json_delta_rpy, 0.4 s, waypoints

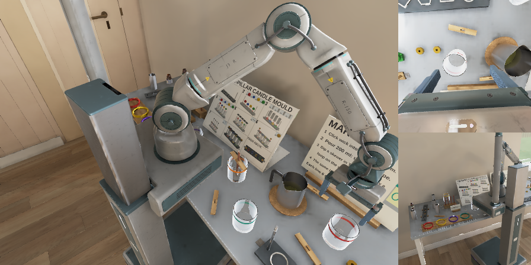R 256 -504 176, -1 0 -100, 14 99 0, 110. Base. Camera -290 -484 784, 52 55 -65, 71 -70 -2

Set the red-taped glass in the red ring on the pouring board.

{"arm": {"position": {"x": 4.9, "y": -50.7, "z": -55.5}, "rotation": {"roll": -0.3, "pitch": 0.1, "yaw": -1.5}}, "base": {"forward": 0.1, "left": 0.0, "turn_left": 0.0}}
